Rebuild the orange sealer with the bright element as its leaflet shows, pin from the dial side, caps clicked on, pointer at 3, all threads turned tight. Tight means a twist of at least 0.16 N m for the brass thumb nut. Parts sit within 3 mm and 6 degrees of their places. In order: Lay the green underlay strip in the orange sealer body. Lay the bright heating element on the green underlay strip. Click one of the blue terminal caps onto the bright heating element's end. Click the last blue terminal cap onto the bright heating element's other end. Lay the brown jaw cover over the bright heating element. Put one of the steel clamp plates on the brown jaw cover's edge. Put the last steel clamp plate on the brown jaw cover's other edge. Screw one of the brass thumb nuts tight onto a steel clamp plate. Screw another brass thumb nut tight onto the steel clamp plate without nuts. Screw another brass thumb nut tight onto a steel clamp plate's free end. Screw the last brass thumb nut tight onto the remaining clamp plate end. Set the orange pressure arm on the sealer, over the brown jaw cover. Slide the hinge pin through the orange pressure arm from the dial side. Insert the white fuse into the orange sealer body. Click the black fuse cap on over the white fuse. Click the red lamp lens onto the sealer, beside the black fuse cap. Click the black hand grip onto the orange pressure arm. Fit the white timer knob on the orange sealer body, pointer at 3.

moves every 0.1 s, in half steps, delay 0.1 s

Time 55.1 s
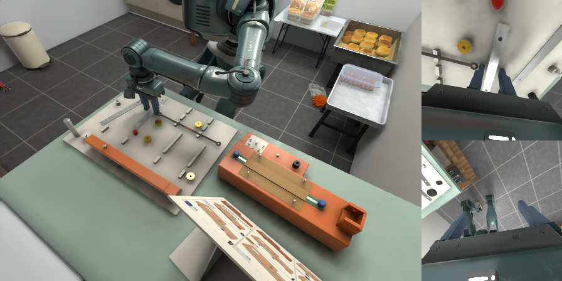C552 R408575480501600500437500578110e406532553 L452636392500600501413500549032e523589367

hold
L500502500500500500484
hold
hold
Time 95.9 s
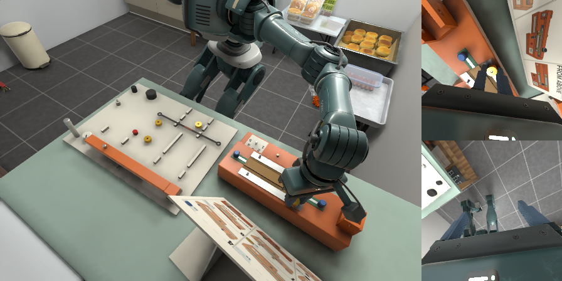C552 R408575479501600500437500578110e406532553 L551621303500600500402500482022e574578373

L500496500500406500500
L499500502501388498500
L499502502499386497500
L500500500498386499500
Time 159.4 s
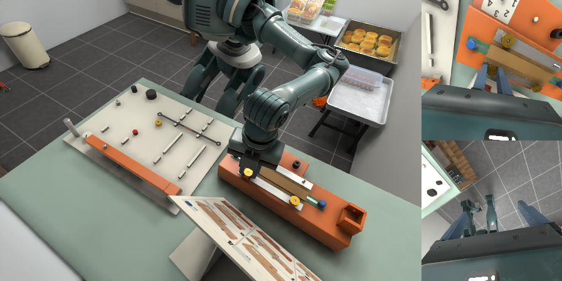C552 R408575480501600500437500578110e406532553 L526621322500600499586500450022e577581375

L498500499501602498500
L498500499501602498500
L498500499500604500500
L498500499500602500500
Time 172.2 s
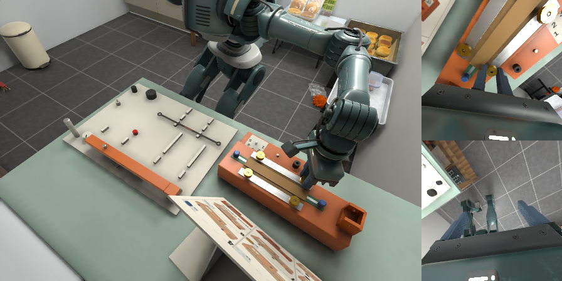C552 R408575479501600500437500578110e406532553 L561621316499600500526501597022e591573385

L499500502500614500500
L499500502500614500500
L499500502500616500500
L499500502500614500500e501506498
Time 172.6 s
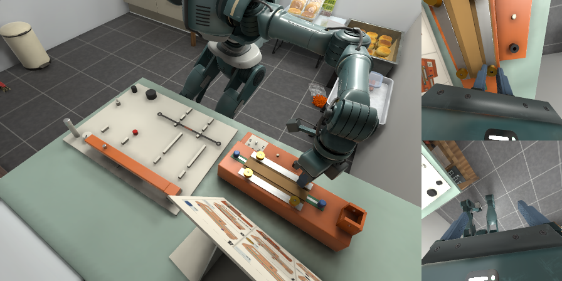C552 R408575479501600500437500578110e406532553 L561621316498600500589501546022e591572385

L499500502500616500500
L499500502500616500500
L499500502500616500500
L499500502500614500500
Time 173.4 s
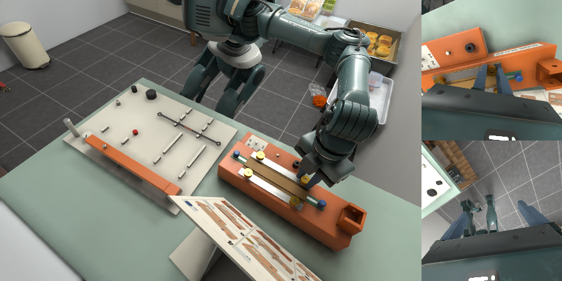C552 R408575480501600500437500578110e406532553 L561622316499600500536501407022e590573385

L500500500500614500500
L500500500500614500500e503506502
L500498500500616500500
L500498500500616500500
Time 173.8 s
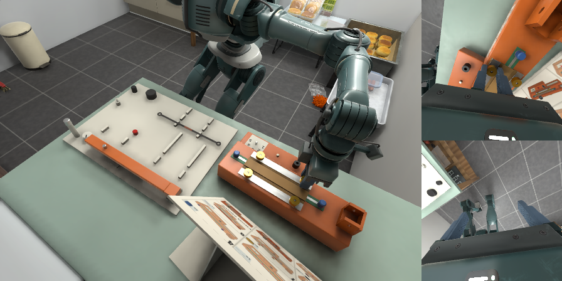C552 R408575480501600500437500578110e406532553 L561622316499600500455500411022e590573385

L500498500500614500500
L500498500500610500500
L500498500500592500500
L500498500500560500510
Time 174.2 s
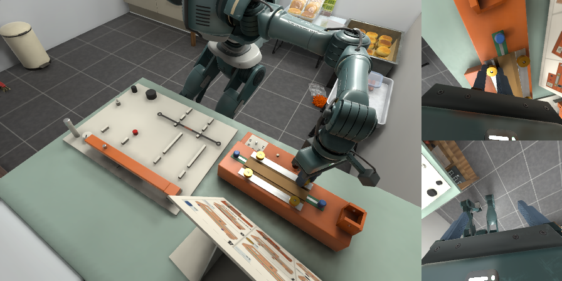C552 R408575479501600500437500578110e406532553 L561622316499600500404499471022e590573385

L500498500500490500500
L500498500500424500500
L500502500500392500500
L500502500500386500500
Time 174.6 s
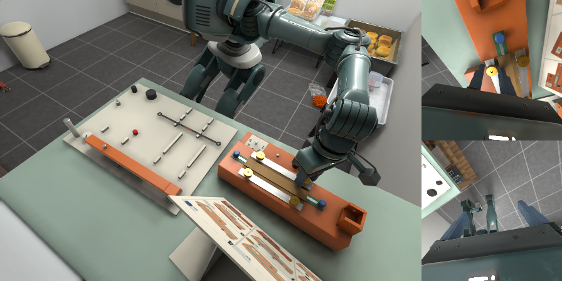C552 R408575480501600500437500578110e406532553 L561621316499600500412499453032e590572385

L500500500500384500500e502504501
L500500500500386500500
L500500500500386500500
L500500500500386500500
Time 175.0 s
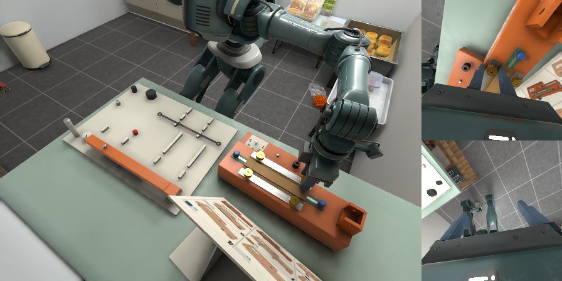C552 R408575480501600500437500578110e406532553 L561621316499600500476500403032e590573385

L500500500499386502500
L500500500499386502500
L500500500500384500500
L500500500500386500500e501508498
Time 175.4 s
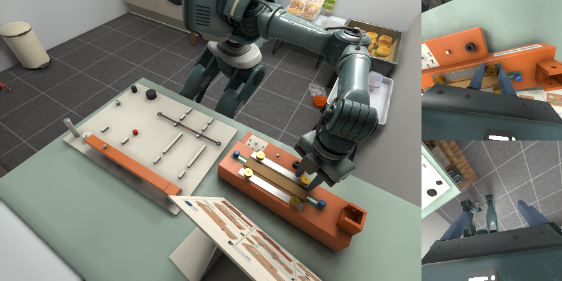C552 R408575480501600500437500578110e406532553 L561621316499600500556501417032e591572385

L500500500500386500500
L500500500500384500500
L500500500500386500500
L500500500500386500500
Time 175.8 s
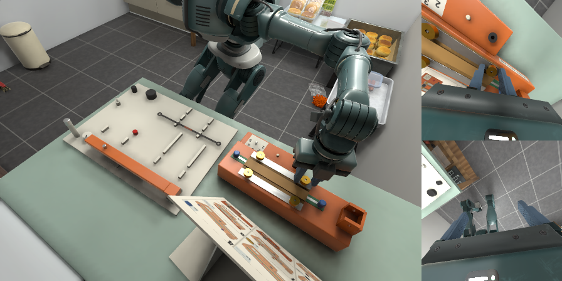C552 R408575480501600500437500578110e406533553 L561621316499600500599501487032e590573385

L500500500500386500500
L500500500500386500500
L500500500500386500500
L500500500500384500500
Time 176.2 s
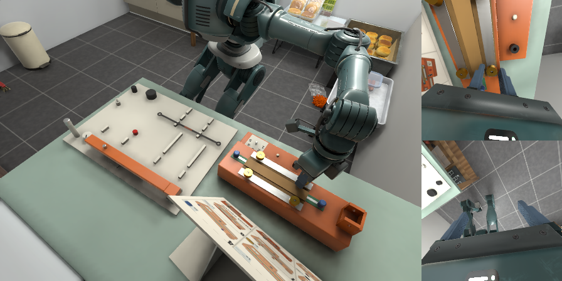C552 R408575480501600500437500578110e406533553 L561621316499600500576501565032e590573385

L500500500500386500500
L500500500500384500500
L500500500500386500500
L500500500500390500468e501504498
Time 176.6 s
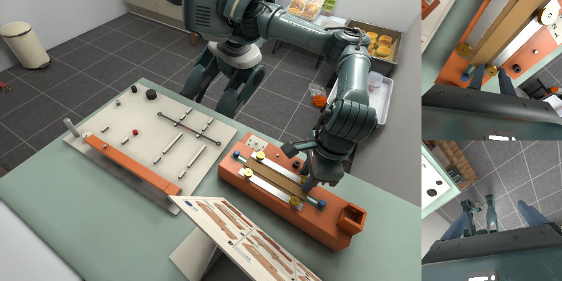C552 R408575480501600500437500578110e406533553 L561621316499600500503500600032e590572385

L500500500499408502500
L497500501499440502500
L500500500500510500500
L500500500501576498500
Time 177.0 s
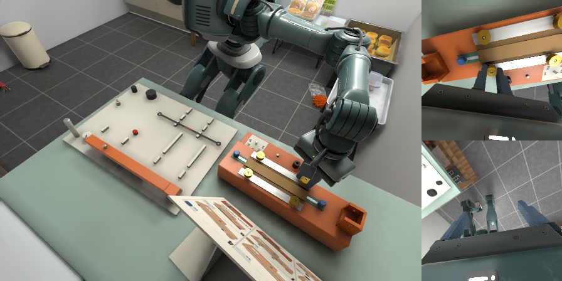C552 R408575479501600500437500578110e406532553 L560621316499600499457500590020e591573385

L500500500501610498500
L500500500500614500500
L500500500500614500500
L500500500500614500500e501506498
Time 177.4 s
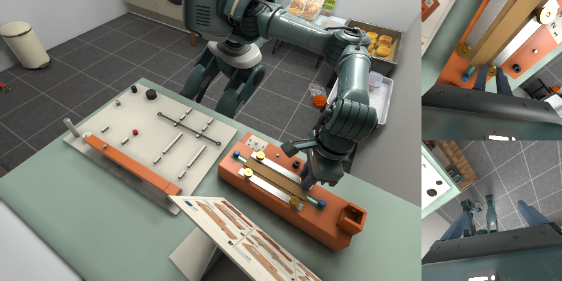C552 R408575480501600500437500578110e406532553 L560621316499600500525501597020e590572385

L500500500500616500500
L500500500500616500500
L500500500500616500500
L500500500500614500500
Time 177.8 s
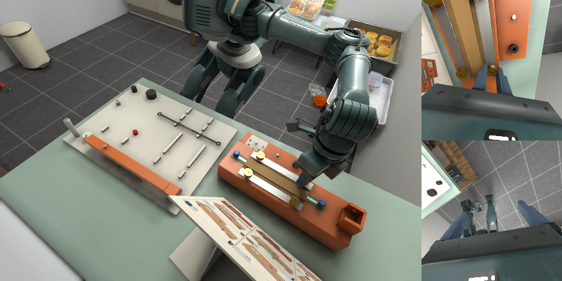C552 R408575480501600500437500578110e406532553 L561621316499600500589501546020e591573385

L500500500500614500500
L500500500500616500500
L500500500500616500500
L498500499500614500500
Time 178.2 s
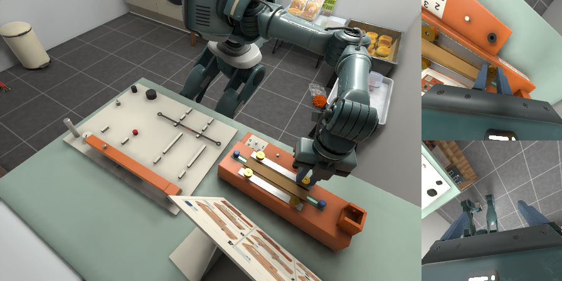C552 R408575480501600500437500578110e406532553 L561621316499600500593501464020e591572385

L498500499500614500500
L498500499500616500500e502506501
L498500499500616500500
L498500499500616500500
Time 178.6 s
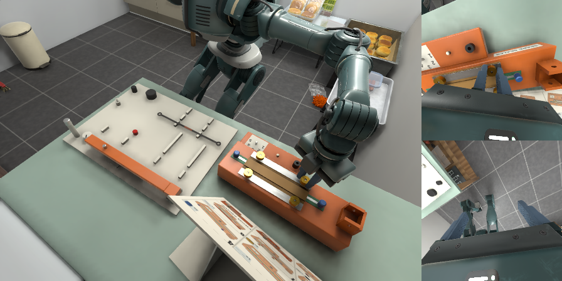C552 R408575479501600500437500578110e406532553 L561621316499600500536501407020e590573385

L497500501500616500500
L497500501500616500500
L497500501500614500500
L499500502500616500500
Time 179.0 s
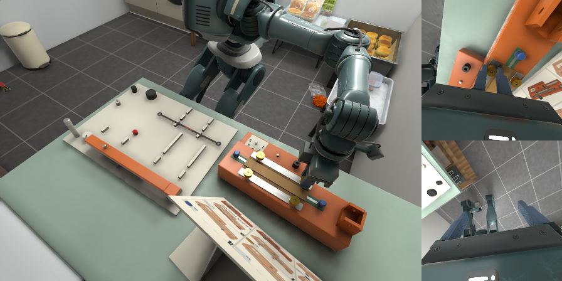C552 R408575479501600500437500578110e406532553 L561621316499600500455500411020e590573385

L499500502500616500500
L499500502500610500500e503506499
L499500502500592500500
L499500502500568500500
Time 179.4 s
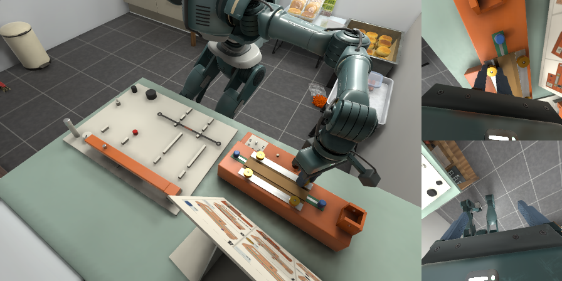C552 R408575479501600500437500578110e406532553 L561621316499600500404499471020e590573385

L499500502500536500500
hold
L499500502500502500500
hold
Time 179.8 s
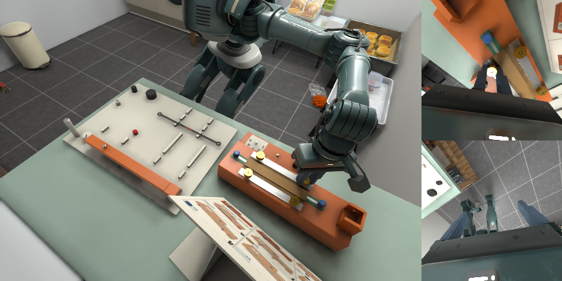C552 R408575479501600500437500578110e406532553 L561621316499600500400499494020e590573385

hold
L499500502500452500511
L499500502500406500500
L500500500500386500500
L502500501500386500500
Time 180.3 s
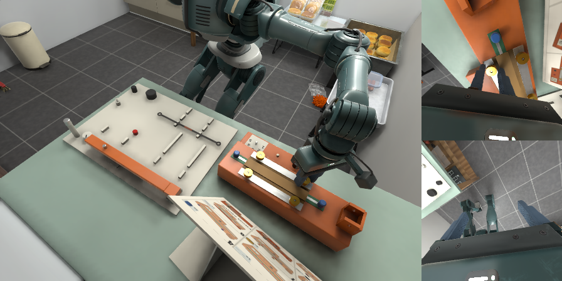C552 R408575480501600500437500578110e406532553 L560621316499600500407499462031e590573385

L500500500500386500500
L500500500500384500500
L500500500500384500500
L500500500500386500500
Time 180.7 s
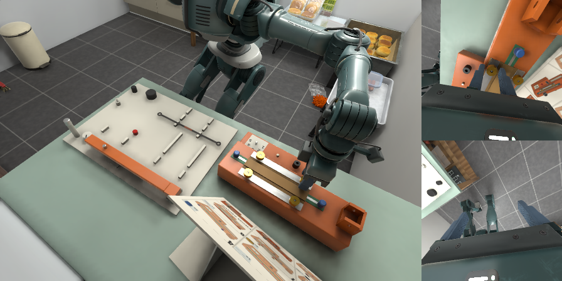C552 R408575480501600500437500578110e406532553 L560621316499600500466500406031e590573385

L500500500500386500500e503506502
L500500500500384500500
L500500500500384500500
L500500500500386500500
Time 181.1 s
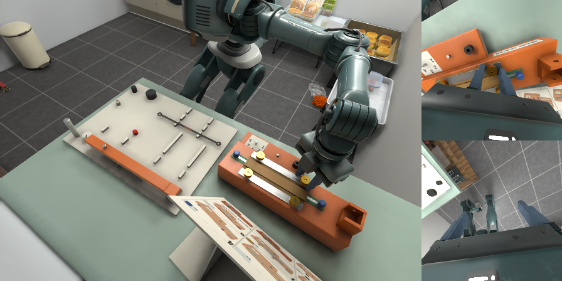C552 R408575480501600500437500578110e406532553 L560621316499600500548501412031e590573385

L500500500498386499500
L500500500500386500500
L500500500500386500500
L500500500500386500500
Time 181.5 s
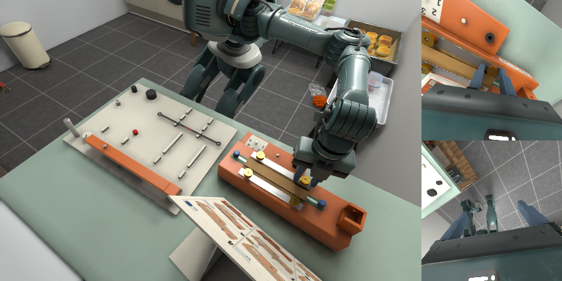C552 R408575480501600500437500578110e406532553 L560621316499600500597501476031e590573385

L500500500500384500500
L500500500500386500500
L500500500500386500500e501506498
L500500500500386500500
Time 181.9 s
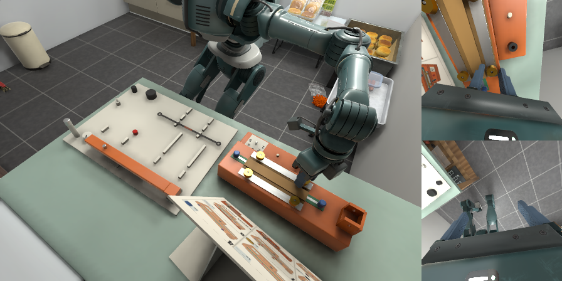C552 R408575480501600500437500578110e406532553 L560622316499600500583501556031e590572385

L500500500500386500500
L500500500500386500500
L500498500500386500500
L500500500500388500469
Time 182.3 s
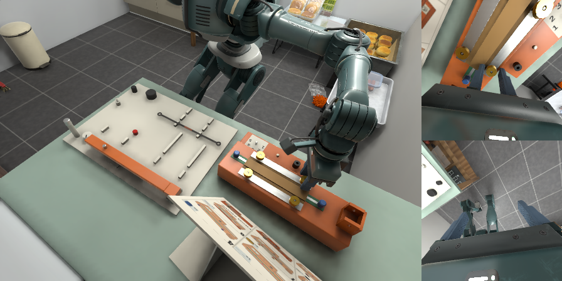C552 R408575480501600500437500578110e406532553 L560621316499600500514500599031e591573385

L500500500500408500500
L500500500500442500500
L500500500502510501500
L500500500500576500500
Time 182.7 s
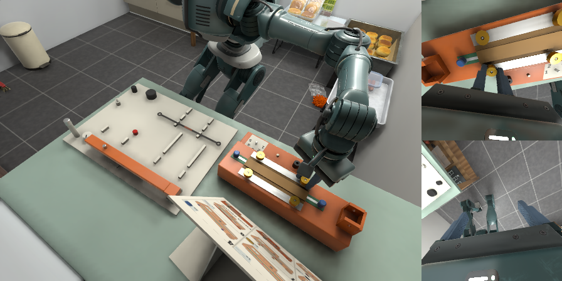C552 R408575479501600500437500578110e406532553 L560621316499600500451500587022e590572385

L500500500500608500500
L500500500500616500500e501506498
L500500500500614500500
L500500500500614500500
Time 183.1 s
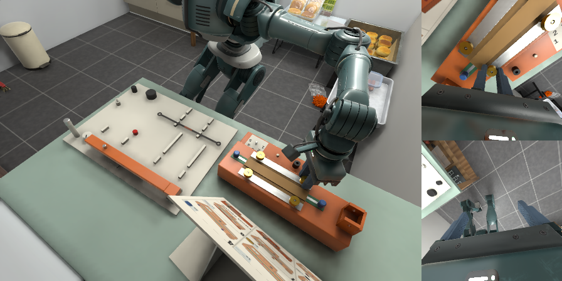C552 R408575480501600500437500578110e406532553 L560621316499600500516500599022e590573385

L500500500500614500500
L500500500500614500500
L500500500500616500500
L500500500500614500500
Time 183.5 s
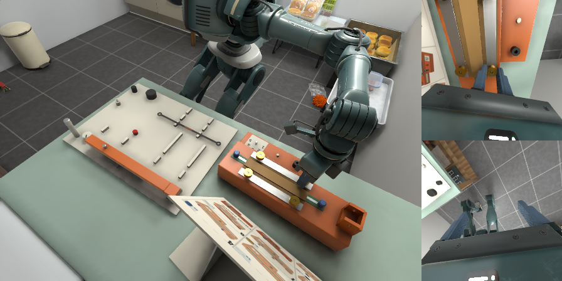C552 R408575480501600500437500578110e406532553 L561622316499600500584501555022e591573385

L500500500500616500500
L500500500500614500500
L498500499500614500500
L498500499500616500500e499506497
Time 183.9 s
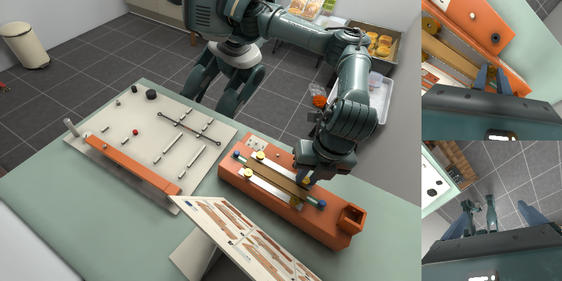C552 R408575480501600500437500578110e406532553 L561622316499600500597501475022e591572385

L498500499500616500500
L498500499500616500500
L498498499500616500500
L498498499500616500500
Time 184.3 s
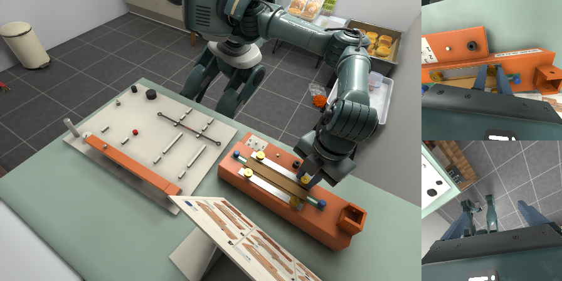C552 R408575480501600500437500578110e406532553 L561622316499600500546501411022e590573385

L497498501500616500500
L497498501500614500500
L497498501500616500500
L497498501500616500500e501506498
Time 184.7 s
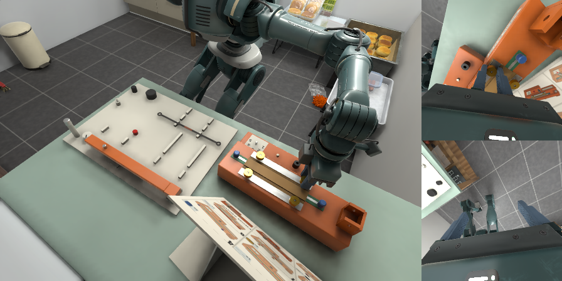C552 R408575479501600500437500578110e406532553 L561622316499600500465500407022e590573385

L499498502500614500500
L499498502500610500500
L499498502500592500500
L499498502500560500510
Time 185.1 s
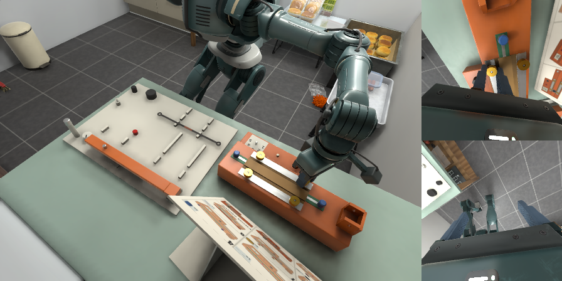C552 R408575479501600500437500578110e406532553 L561622316499600500407499463022e590573385

L499498502502490501500
L499500502500424500500
L500502500500392500500
L500500500500386500500
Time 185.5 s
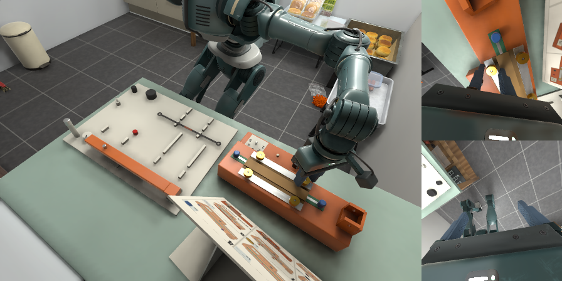C552 R408575480501600500437500578110e406532553 L560621316499600500407499462032e590573385

L500498500500384500500
L500500500500386500500
L500500500500384500500e501504498
L500500500500384500500
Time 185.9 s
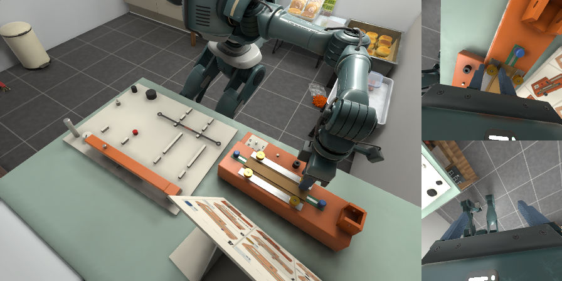C552 R408575480501600500437500578110e406532553 L560621316499600500466500406032e590572385

L500500500500386500500
L500500500500386500500
L500500500500386500500
L500500500500384500500
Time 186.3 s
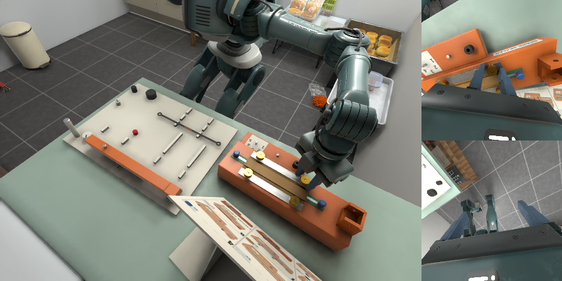C552 R408575479501600500437500578110e406532553 L560621316499600500547501412032e590573385

L500500500500384500500
L500500500500384500500
L500500500500386500500e503506502
L500500500500386500500
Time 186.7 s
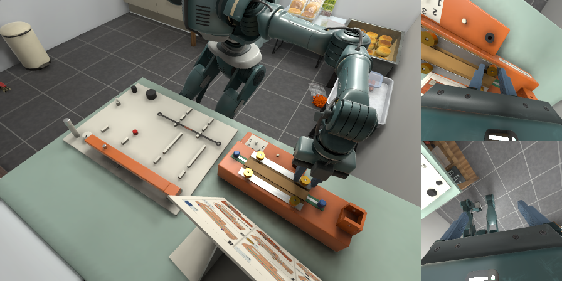C552 R408575480501600500437500578110e406532553 L560621316499600500597501477032e590572385

L500500500500386500500
L500500500501384498500
L500500500500386500500
L500500500500386500500
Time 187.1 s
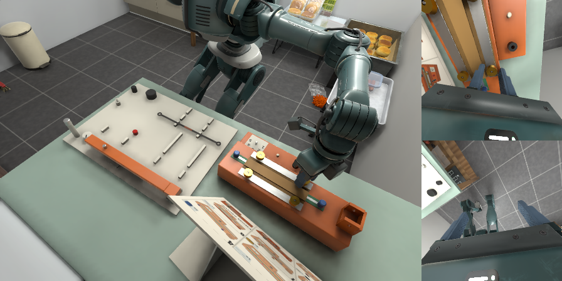C552 R408575480501600500437500578110e406532553 L560621316499600500583501556032e590573385

L502500501500386500500
L500500500500386500500
L500500500500384500500
L500500500500390500468
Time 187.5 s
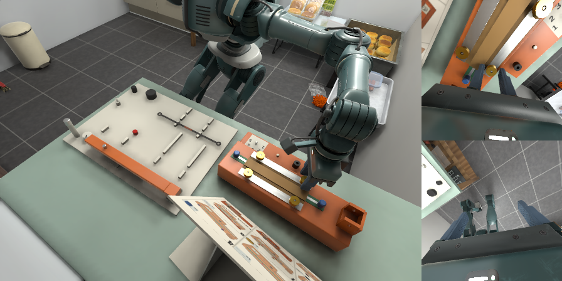C552 R408575480501600500437500578110e406532553 L561621316499600500514500599032e591572385

L500500500500410500500e501508498
L500500500500432500500
L500500500500464500500
L500500500500488500500
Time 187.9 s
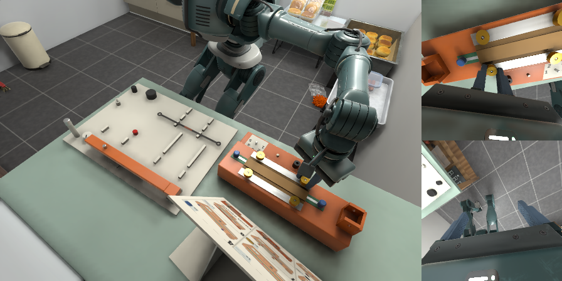C552 R408575479501600500437500578110e406533553 L561621316499600500449500586022e591573385

hold
hold
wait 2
L500500500500542500500
L500500500500584500500
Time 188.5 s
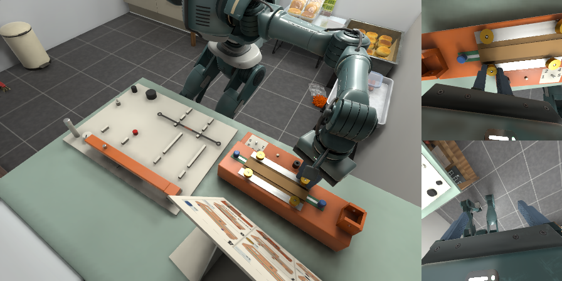C552 R408575480501600500437500578110e406533553 L561621316499600500445500583022e591573385

L500500500500602500500
L500500500500602500500
L500500500500604500500
L500500500500604500500
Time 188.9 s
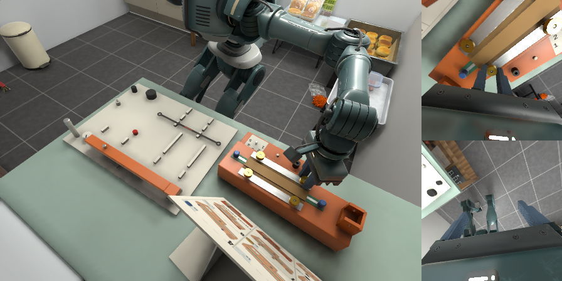C552 R408575480501600500437500578110e406533553 L561621316499600500508500600022e591573385

L500500500500604500500
L500500500500606500500
L500500500500602500500
L500500500500602500500
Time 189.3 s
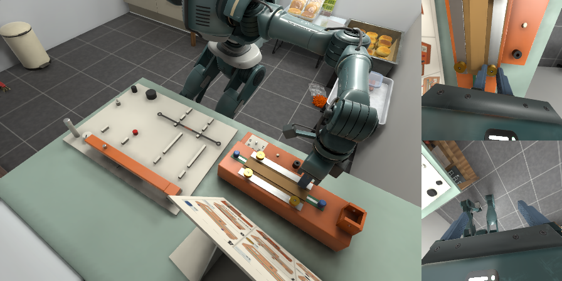C552 R408575480501600500437500578110e406533553 L561622316499600500574501567022e590573385

L500500500500604500500
L500500500500604500500e501506498
L500500500500606500500
L500500500498604499500
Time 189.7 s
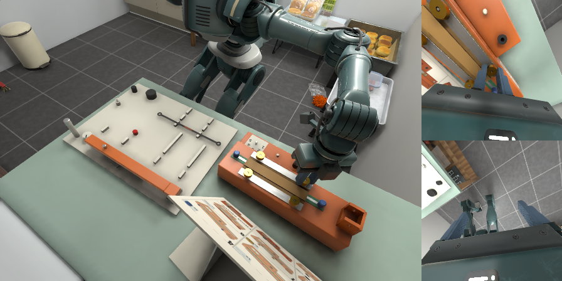C552 R408575480501600500437500578110e406532553 L561622316499600500600501497022e590573385

L500500500498604499500
L500500500500602500500
L500500500500604500500
L500500500500602500500
